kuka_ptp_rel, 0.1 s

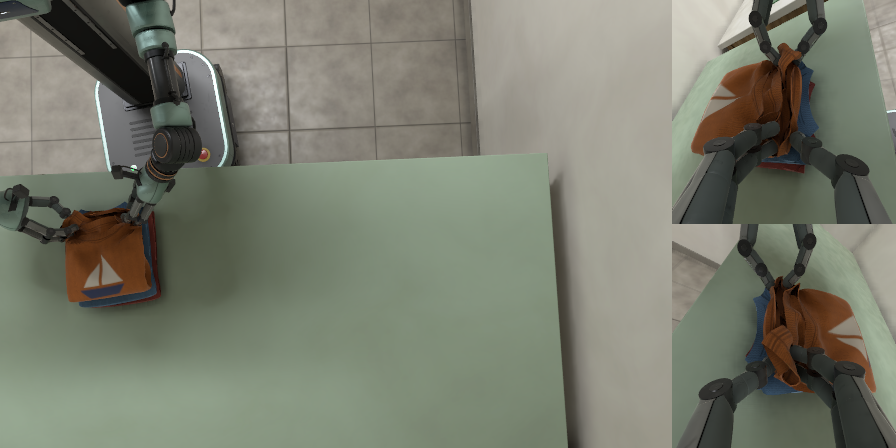R joints -20 -3 107 46 -67 -24, 387 -67 65, 37 68 -63, 87 0 50, 11, tips 0 -15 145, 12 14 146, -12 14 146. L joints -20 -2 107 46 -67 -24, 385 69 65, 36 -68 -63, -87 0 -50, 11, tips 0 15 145, 12 -13 146, -12 -13 147. Torso joints 823. Base. Camera 567 480 1215, -6 2 -100, 19 98 1

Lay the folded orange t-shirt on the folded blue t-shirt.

R: PTP_REL {A1 -0.24, A2 -0.09, A3 0.22, A4 -0.06, A5 -0.01, A6 -0.05}
R: GRIP(22.5)
R: SET_thumb({thumb_x 0.0, thumb_y -1.0, thumb_z -0.2})
R: SET_index({index_x 0.0, index_y 1.2, index_z -0.1})
R: SET_middle({middle_x 0.0, middle_y 2.6, middle_z 0.1})
L: PTP_REL {A1 -0.21, A2 0.07, A3 0.18, A4 0.08, A5 0.04, A6 -0.02}
L: GRIP(19.6)
L: SET_thumb({thumb_x 0.0, thumb_y 1.7, thumb_z 0.2})
L: SET_index({index_x 0.0, index_y -1.3, index_z -0.2})
